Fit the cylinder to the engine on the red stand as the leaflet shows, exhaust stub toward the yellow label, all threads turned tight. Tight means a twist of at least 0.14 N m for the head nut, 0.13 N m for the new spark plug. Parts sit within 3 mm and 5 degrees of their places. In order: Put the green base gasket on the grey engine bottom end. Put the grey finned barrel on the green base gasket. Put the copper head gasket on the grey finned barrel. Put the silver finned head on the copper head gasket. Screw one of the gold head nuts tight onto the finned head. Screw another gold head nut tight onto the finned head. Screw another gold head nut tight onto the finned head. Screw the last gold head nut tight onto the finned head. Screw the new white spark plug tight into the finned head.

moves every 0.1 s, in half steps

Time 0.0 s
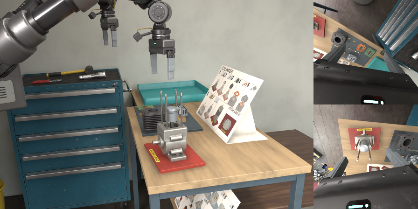C516 R501547506500600500453500588110e464468456 L440527605500600500453500588110e376453611

hold
R500496500 L500496500
R500488500e500488500 L500488500e500488500
R500474500e500474500 L500474500e500474500
R499462498e500462500 L499462498e500462500
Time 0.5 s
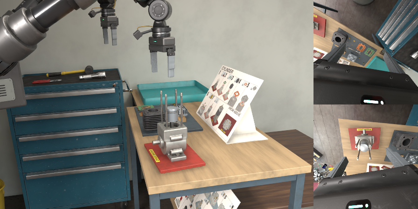C516 R501544506500600500453500588110e464465456 L440524605500600500453500588110e376451611

R497452500e498456501 L497452500e500456497
R497444500e496452501 L498444501e499452496
R500450500e498454501 L500450500e499454496
R500456500e500456500 L500456500e502456499
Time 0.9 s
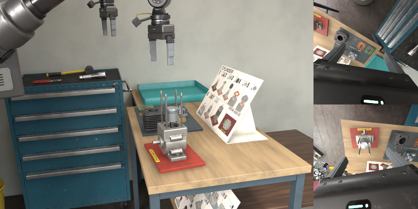C516 R501534506500600500453500588110e464456456 L440513605500600500453500588110e376441610

R500458500e500456500 L500458500e501456502
R501456502e500456500 L500456500e501456502
R500456500e500458500 L499456498e500456500
R500456500e500458500 L499456498e500456500
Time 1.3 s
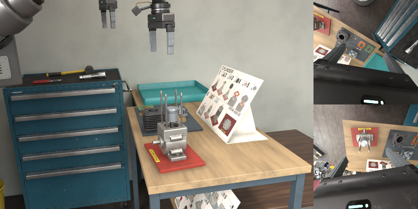C516 R501525506500600500453500588110e464447456 L440505605500600500453500588110e376432610

R500456500e500456500 L500456500e500456500
R500458500e500456500 L500458500e501456502
R500458500e500456500 L500458500e500456500
R500458500e500456500 L500456500e498456501
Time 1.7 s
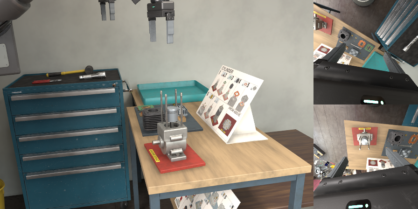C516 R501516506500600500453500588110e464438456 L440495605500600500453500588110e376423610

R499454498e500456500 L498454501e500456500
R497454500e500456500 L498456501e500456500
R500460500e502460499 L500462500e500460503
R500472500e504466499 L500472500e501464507
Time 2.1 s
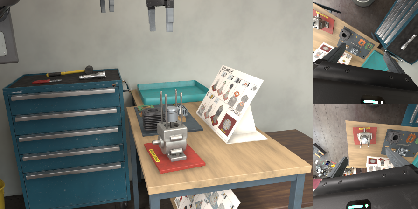C516 R501507506500600500453500588110e464429456 L440487606500600500453500588110e376414610

R500486500e503478497 L500484500e501478507
Re502492499
hold
hold
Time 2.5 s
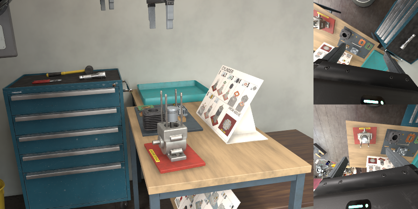C516 R501505506500600500453500588110e464426456 L440485606500600500453500588110e376411611

hold
hold
B502500497
R500498500 B507500488
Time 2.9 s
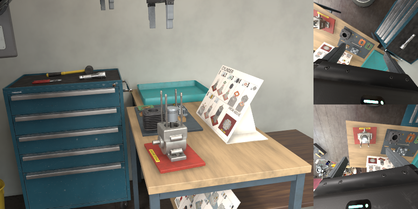C516 R501505506500600500453500588110e464426456 L440485605500600500453500588110e377411611

B515500474
R506502498 L507502499 B523499460
L512502495 B530499447
R510506494 B535498438
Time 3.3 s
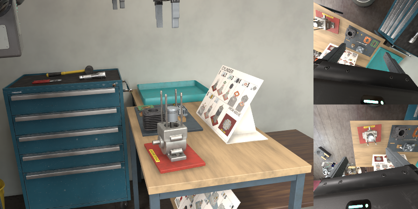C516 R508504492500600500463500593110e467426446 L458484598500600500463500593110e396411610

B540497430
L502500496 B543497425
B544497425
B544497424
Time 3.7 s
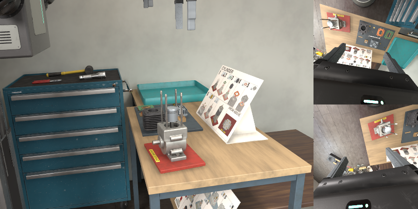C516 R519505462500600500483500599110e468426426 L493485576500600500483500599110e434411601

R499498498 B542497426
B539497432
R496498498 B535498439
B529498451
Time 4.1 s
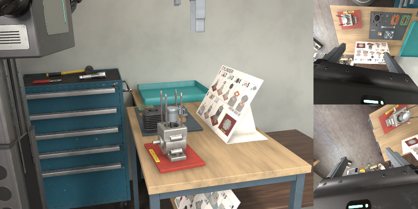C516 R523505432500600500504500600110e465426408 L521485549500600500504500600110e468411586

B522499462
R494494508 L492496507 B515499474
L494496508
R497496508 L494498511
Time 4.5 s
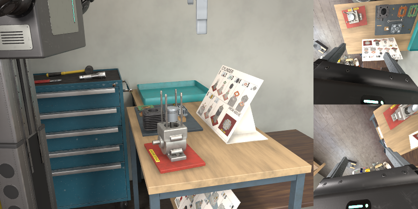C516 R523505420500600500512500599110e464426401 L530485536500600500512500599110e480411578

L494498508
hold
hold
hold
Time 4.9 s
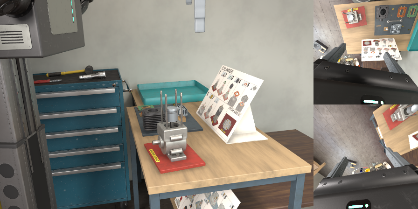C516 R522505422500600500511500599110e464426401 L529485538500600500511500599110e480411579

hold
hold
hold
hold
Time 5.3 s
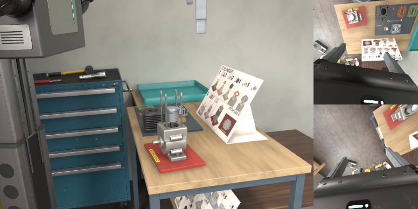C516 R523505421500600500511500599110e464426401 L529485538500600500511500599110e480411578

hold
L502502499500504500500
L503506500498508501500
L504510502497510503500
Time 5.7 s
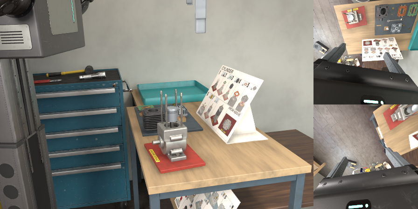C516 R523505421500600500511500599110e464426401 L529485538500600500514500599110e480412579

L505512506494514502500
L507514508494518502500
L505518509493522504500
L507522508493526504500e516522518
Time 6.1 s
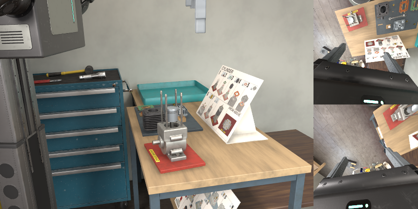C516 R523505421500600500511500599110e464426401 L530488539498600496524504597110e482414581

L509524508490530504500e520526523
L511528509490534504500e518526524
L512530514489538502500e517526525
L512534516486540502500e518530530
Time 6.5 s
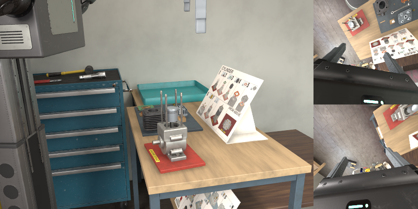C516 R523505421500600500511500599110e464426401 L533494541493599490548512587110e485419586

L512536516484542500500e518534532
L512540516483544499500e516534534
L511542519482546497500e516538537
L511546522479550497500e517542538
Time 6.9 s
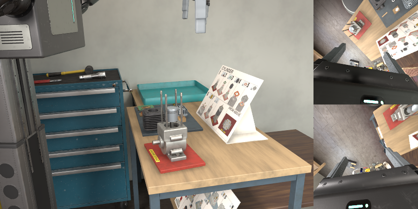C516 R523505421500600500511500599110e464426401 L535502544488597481573522565110e489426593

L511548525478550496500e516544539
L512552526478552493500e514546538
L509554529477552488500e511550546
L509558532475554487500e508550546
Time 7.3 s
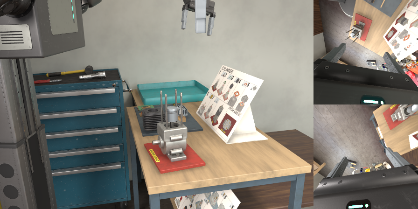C516 R523505421500600500511500599110e464426401 L538513550484594470592525530110e492436601

L507558536474554485500e507554547
L506560537473554481500e504556547
L503564540472556480500e499558551
L501568544472556477500e498558547
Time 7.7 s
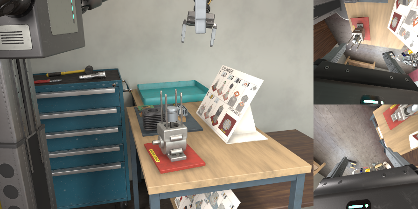C516 R523505421500600500511500599110e464426401 L539526558481589459598515487110e493448611

L498566547472554474500e492556552
L495568549474552470500e488558553
L493570553474552467500e485558550
L490570556475552466500e482556550
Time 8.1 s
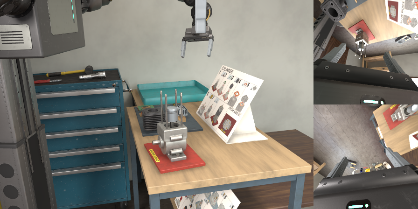C516 R523505421500600500511500599110e464426401 L538540568481584450586489451110e491459621

L486570557477550464500e480554550
L483570560477550462500e475552551
L480568562479548460500e470550545
L474570568480548459500e468550549
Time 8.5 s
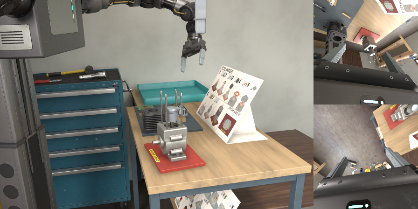C516 R523505421500600500511500599110e464426401 L535555580484580442557460428110e486470631

L473566569483546456500e464544547
L468566570485544455500e458544547
L465562570488542455500e460538545
L462562573490542455500e456536541
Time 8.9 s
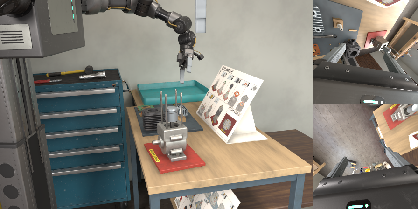C516 R523505421500600500511500599110e464426401 L528568595489578438516440422110e478479640

L461558571492542457500e459534535
L457556572494540457500e455530537
L455550573497540457500e454526535
L454546572499538459500e457522532
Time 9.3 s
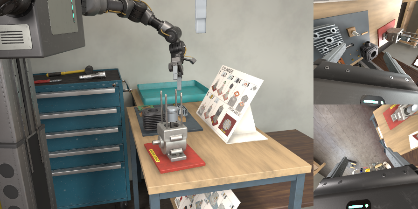C516 R523505421500600500511500599110e464426401 L520580610495577437474438426110e469486648

L451544572500538460500e457520530
L450540570503536460500e452514531
L450536567504536462500e456512528
L449532566504536465500e457512524
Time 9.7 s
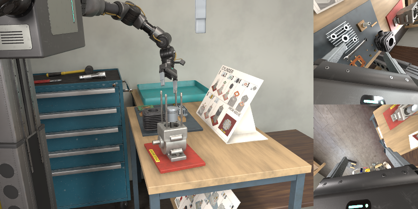C516 R523505421500600500511500599110e464426401 L510589624500579438440451437110e460489654

L450530565505534466500
L452526560505532469500
L454520556506530471500
L454518553509528474500
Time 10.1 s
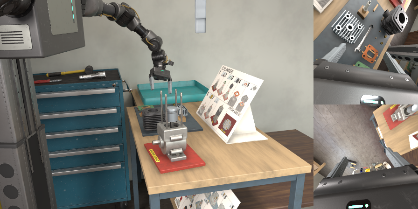C516 R523505421500600500511500599110e464426401 L501594636504580440419467451110e452490658

L457516551509526477500
L458512547507526478500e471504515
L463510543507524481500e471506512
L466508537507520483500
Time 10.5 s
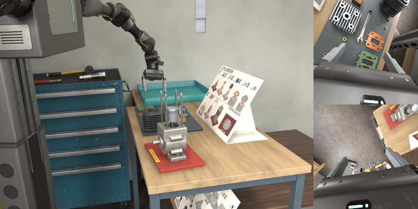C516 R523505421500600500511500599110e464426401 L491597647507583444406486468110e445490661

L471506533505518485500
L474504528505516488500
L477504523505514490500
L480502520505510493500
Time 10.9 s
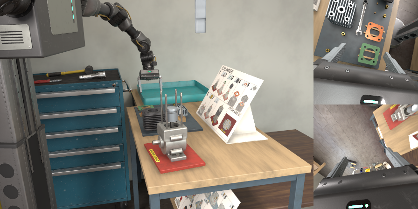C516 R523505421500600500511500599110e464426401 L485598653508584447402497480110e442489662

L486502515503508495500
L492502509502506496500
L495500504
hold
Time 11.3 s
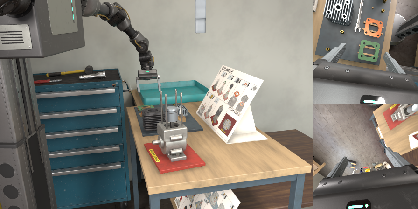C516 R523505421500600500511500599110e464426401 L483598655508585448401500484110e440489663

hold
L491520502500500500495
L484542506
L478562508
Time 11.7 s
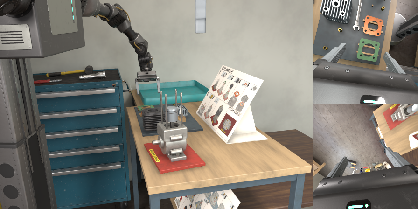C516 R522505421500600500511500599110e464426401 L481602656508585447401500484105e441492662

L477568510
L475568508502500499500
L477562507
L487548503
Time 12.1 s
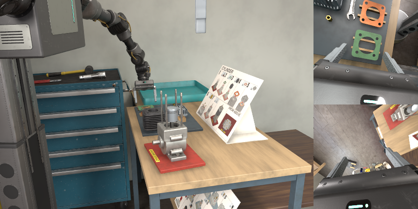C516 R523505421500600500511500599110e464426401 L477616658508585448401500484105e443503658

L496536501
L500522500
hold
hold
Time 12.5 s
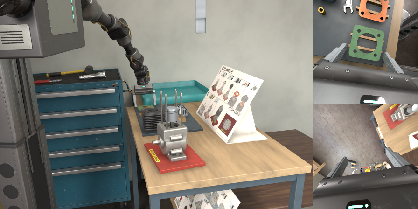C516 R523505421500600500511500599110e464426401 L476621658508585448401500484105e444508656

hold
L498498501500500500497
L498498501500500500496
L500500500
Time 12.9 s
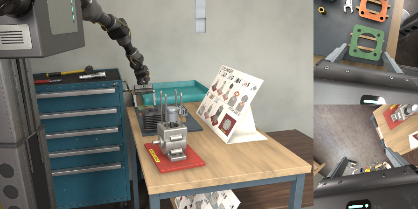C516 R523505421500600500511500599110e464426401 L476621658509585448401500484101e443508656

hold
L500500500500500500497
hold
L499500498500500500497
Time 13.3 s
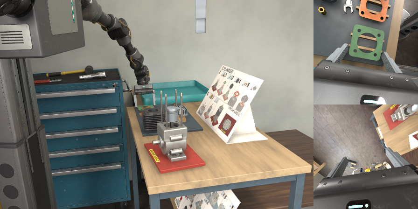C516 R523505421500600500511500599110e464426401 L476621658509585448401500484095e444508656

L499500498
L500500500500500500497
hold
L500500500500500500497
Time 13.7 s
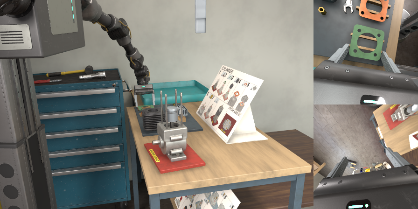C516 R523505421500600500511500599110e464426401 L476621658509585448401500484089e444508656

hold
L499498498500500500497
hold
L500496500
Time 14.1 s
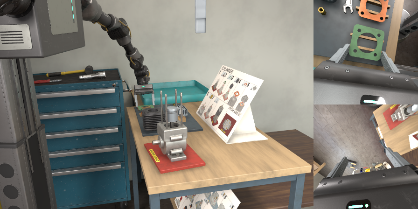C516 R523505421500600500511500599110e464426401 L476621658509585448401500484089e443508656

L503476497500500500496
L504454489500500500508
L507438465500498500500
L510430435
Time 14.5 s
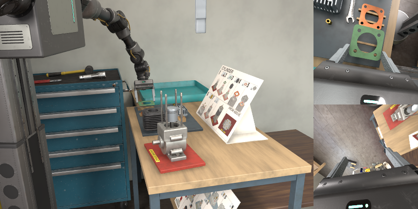C516 R523505422500600500511500599110e464426401 L477612653509585448401500483089e442499660

L514430416
L518436408498498501500
L519442404
L519444404
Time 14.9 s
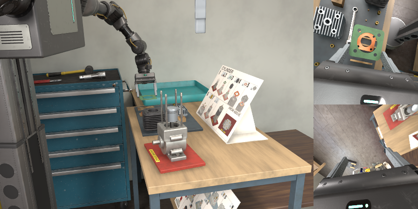C516 R523505421500600500511500599110e464426401 L481599634510585449402500482089e436487664

L521446402499498498500
L519448404
L520450401
L520452401498498501500
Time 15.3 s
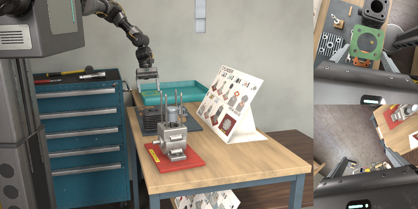C516 R522505421500600500511500599110e464426401 L485588614511585448402501480089e434484665

L521452397
L521452399500498500500
L521452399500498500500
L520454398
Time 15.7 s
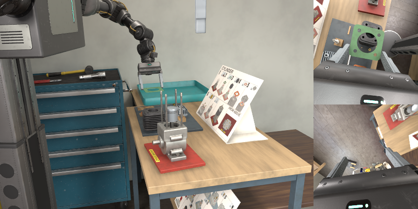C516 R523505421500600500511500599110e464426401 L489578593511585449402500479089e440485663

L520454398499498498500
L521452399499498498500
L520452401498498501500e572496467
L520454398498498501500
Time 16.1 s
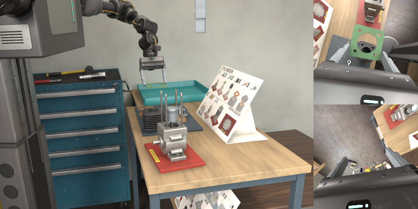C516 R522505421500600500511500599110e464426401 L494568572512585448403500477089e453486658

L520456398500498500500
L520458398500498500500
L521458397500498500500
L520460395500498500500
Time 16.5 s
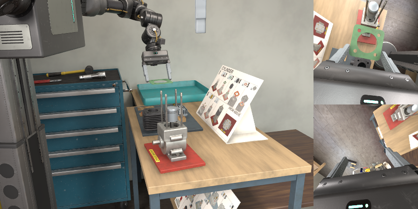C516 R523505421500600500511500599110e464426401 L498560550513585449403500476089e471485646

L520462395500498500500e588482415
L520464395500496500500e585474405
L520470395
L520476392
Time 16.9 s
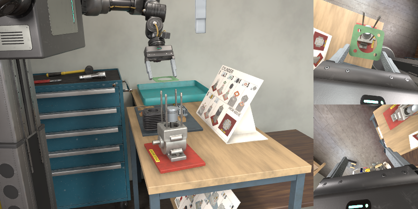C516 R523505421500600500511500599110e464426401 L502554531514585449404500474089e489481627

L521492397500498497500
L519508404
L511528437500498500500
L506536468
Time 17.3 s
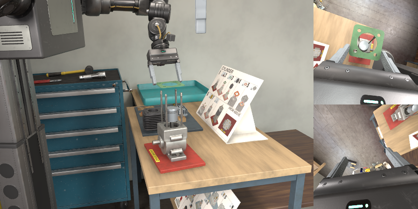C516 R523505421500600500511500599110e464426401 L506556511515585450404500472089e499482608

L501528492
hold
hold
hold
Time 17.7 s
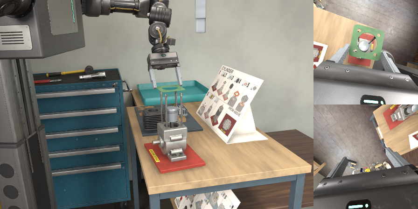C516 R523505422500600500511500599110e464426401 L506558511515585449404500472089e499485607

L503508500
L507518502500498500500
L505520503
L503516503
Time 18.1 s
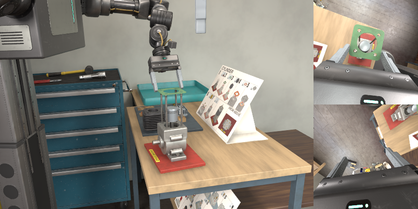C516 R523505421500600500511500599110e464426401 L507561511515585449404500472089e499488607

L500514503
L498514501
hold
hold
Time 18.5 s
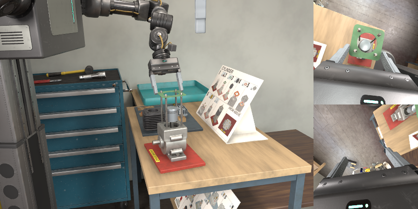C516 R523505421500600500511500599110e464426401 L507564512515585449404500472089e498490607

hold
L500500500
L500504500
L500520500
L500538500
